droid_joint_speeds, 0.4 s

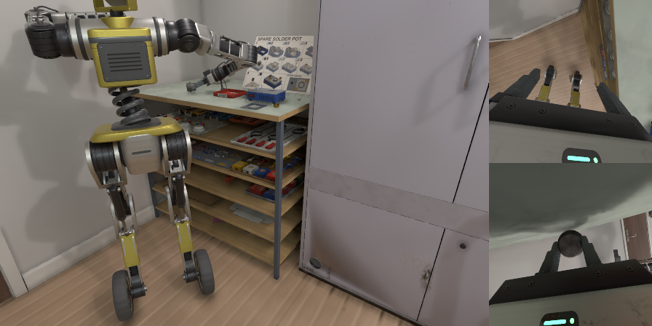R joints 42 68 -56 75 -31 63 -97, 483 -317 884, 31 86 -40, -94 34 0, 39. L joints 102 15 -90 95 -78 92 -100, 403 -2 1003, 0 0 -100, 0 -100 0, 110. Torso joints 384. Base. Camera -1120 -3 1156, 86 -31 -41, -35 -93 -3

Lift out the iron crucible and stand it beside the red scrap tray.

[0.00, 0.00, 0.00, 0.00, -0.01, 0.00, 0.01, 0.43, 0.00, 0.00, 0.00, 0.00, 0.00, 0.00, 0.00, 0.00, 0.000, 0.000, 0.000, 0.000]
